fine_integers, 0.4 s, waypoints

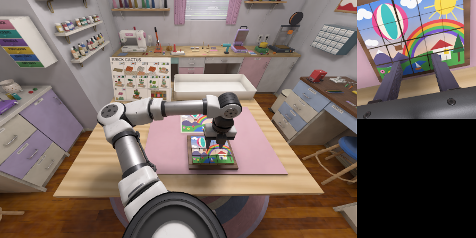R 542 -182 102, 0 -1 -100, -7 -100 1, 46. Base. Camera 251 -5 570, 70 -5 -71, -7 -100 0
54247,-18162,10197,31335,-1086,35,4609,0,0,0

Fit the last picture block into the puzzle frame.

52282,-16938,16443,31342,-1080,-3,4609,-3,-16,0
